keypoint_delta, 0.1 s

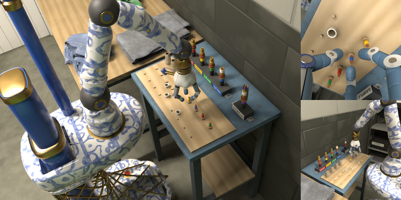R 5 1018 921, 1 100 0, 83 -1 55, 30, tips 0 -23 146, 20 11 147, -20 11 147. Base. Camera 1101, -11 74 67, 99 14 0

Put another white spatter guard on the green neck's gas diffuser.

R471527481496500502502501494t500500500i500500500m500500500 B500500500
